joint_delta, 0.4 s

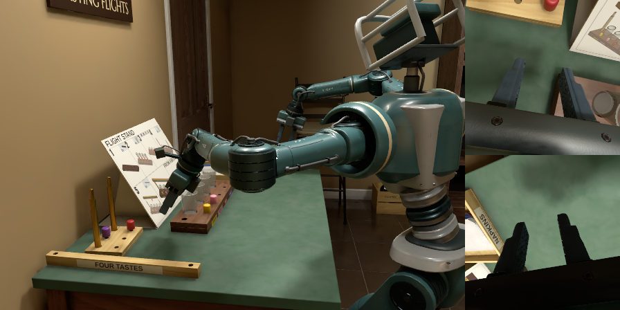R joints 111 27 -119 69 -65 62 -90, 623 -160 138, 24 18 -95, -78 -54 -30, 35. L joints 83 93 -85 114 62 -73 66, 424 517 97, 40 32 -86, 64 -77 1, 40. Torso joints 362. Base. Camera -460 1009 488, 75 -62 -25, -64 -77 -3

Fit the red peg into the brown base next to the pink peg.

R500500500501500500501500 L477410502295514575405500 B500500500
